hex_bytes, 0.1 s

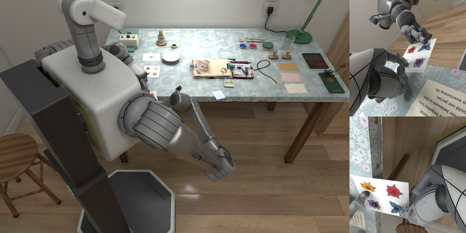R -150 916 895, -90 9 43, 8 100 -4, 0, tips 18 44 134, 19 56 136, 7 48 68, -11 46 60. L -188 920 1029, 13 99 -10, -80 16 57, 0, tips 27 -85 101, 31 -120 130, 6 -44 70, -10 -41 64. Camera 1666, 0 75 67, 100 0 0

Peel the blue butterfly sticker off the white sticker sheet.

800800800800800800FFF8007F47FE8008008008008008008008008007FF7FA7DA800800800FFF800800800800800800800800800800800800
